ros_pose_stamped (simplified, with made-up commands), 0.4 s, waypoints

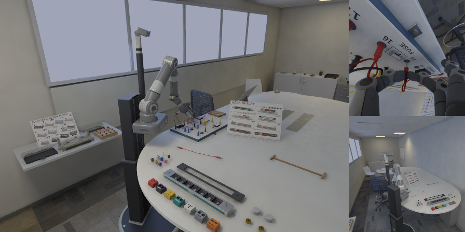R 306 476 65, 61 20 -77, -33 94 -2, 4, tips 0 -16 159, 30 95 176, 0 11 161, -30 95 176. Base. Camera 686 -1408 798, -27 90 -35, 96 28 -2
pose: {position: {x: 0.3056, y: 0.4760, z: 0.0654}, orientation: {x: -0.159, y: 0.927, z: 0.049, w: 0.337}}
gripper: {position: 0.0037}
thumb: {thumb_x: 0.0000, thumb_y: -0.0159, thumb_z: 0.1587}
index: {index_x: 0.0303, index_y: 0.0949, index_z: 0.1760}
middle: {middle_x: 0.0000, middle_y: 0.0112, middle_z: 0.1607}
ring: {ring_x: -0.0303, ring_y: 0.0954, ring_z: 0.1762}
base: {forward: 0.0000, left: 0.0000, turn_left: 0.000}

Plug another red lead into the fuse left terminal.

pose: {position: {x: 0.3083, y: 0.4777, z: 0.0590}, orientation: {x: -0.159, y: 0.926, z: 0.050, w: 0.337}}
gripper: {position: 0.0000}
thumb: {thumb_x: 0.0000, thumb_y: 0.0001, thumb_z: 0.1481}
index: {index_x: 0.0303, index_y: 0.0946, index_z: 0.1762}
middle: {middle_x: 0.0000, middle_y: -0.0135, middle_z: 0.1437}
ring: {ring_x: -0.0303, ring_y: 0.0954, ring_z: 0.1763}
